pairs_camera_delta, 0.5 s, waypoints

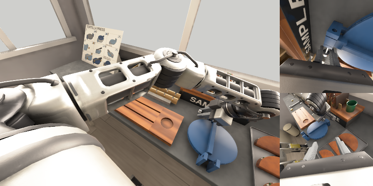R 424 162 196, -36 -2 93, 89 -31 33, 60. L 287 93 472, -26 31 91, -56 72 -40, 20. Base. Head 38 43. Camera 423, 0 -74 -68

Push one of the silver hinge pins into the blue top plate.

L: position x=+6 y=+3 z=-4 grip=-20 | base forward=+0 left=+0 turn_left=+0.0
